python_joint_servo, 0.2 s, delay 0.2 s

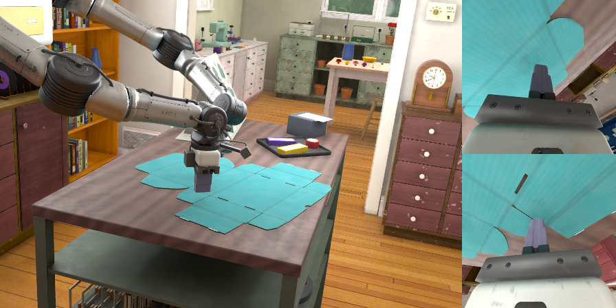R joints 60 -3 -81 48 61 -77 17, 583 44 906, 0 0 -100, 57 -82 0, 0. L joints 60 33 -86 71 96 -82 -26, 508 194 911, -41 -23 -88, -77 -44 47, 0. Torso joints 488. Base. Camera 967 -1057 1371, -26 91 -31, 95 30 8
right.servo_j([1.051, -0.049, -1.422, 0.833, 1.069, -1.349, 0.295])
right.gripper.move(0.000)
left.servo_j([1.048, 0.569, -1.499, 1.234, 1.677, -1.423, -0.457])
left.gripper.move(0.000)
torso.move(0.488)
base.move(0.000, 0.000, 0.000)

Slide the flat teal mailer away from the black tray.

right.servo_j([1.024, -0.093, -1.424, 0.724, 1.058, -1.294, 0.244])
left.servo_j([1.007, 0.529, -1.500, 1.142, 1.659, -1.395, -0.516])
